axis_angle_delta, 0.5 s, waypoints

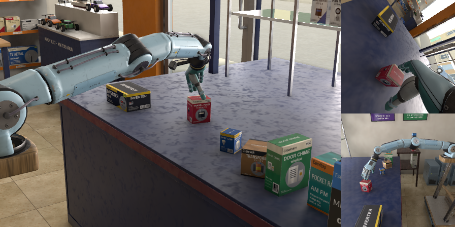R 1070 252 134, 28 -8 -96, 27 96 0, 96, tips 15 -12 123, 21 106 124, 4 106 125, -13 107 122, -28 104 102. Camera -34 -1218 651, 53 79 -31, 83 -55 0

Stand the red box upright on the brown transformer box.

position: 2.5 4.4 0.0; rotation: -0.24 -0.97 -0.04 11.5
